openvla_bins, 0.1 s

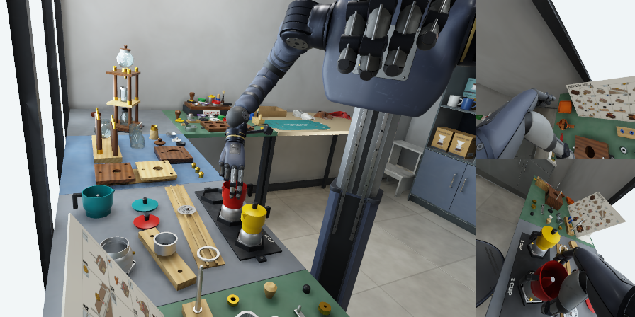R -9 89 967, -11 93 34, -1 35 -94, 81, tips 11 -1 124, 25 95 126, 6 95 125, -10 42 58, -22 41 52. L 118 -91 286, -11 93 35, 49 -25 83, 96, tips 15 12 123, 21 -106 124, 4 -106 125, -13 -107 122, -28 -104 102. Base. Camera 538, 11 -93 -35

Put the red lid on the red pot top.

128 128 128 128 128 128 227 129 129 128 128 128 128 128 128 128 128 129 130 129 127 130 128 128 128 128 128 128 255 128 128 128 128 128 128 128 128 128 128 128 128 128 128 128 128 128 128
